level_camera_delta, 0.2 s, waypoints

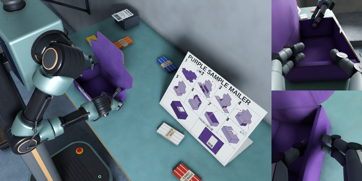R -109 1097 865, 15 70 70, 78 36 -52, 21, tips 0 -22 145, 12 16 144, -12 16 144. L -254 1063 1023, 60 34 -73, -80 14 -59, 51, tips 0 36 146, 12 -33 146, -12 -32 146. Base. Camera 1150, 0 77 64, 100 0 0

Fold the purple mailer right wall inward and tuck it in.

R498498503500500500486t500502499i500497498m500496498 L499507499501500499503t500502500i500500500m500499500 B500500500
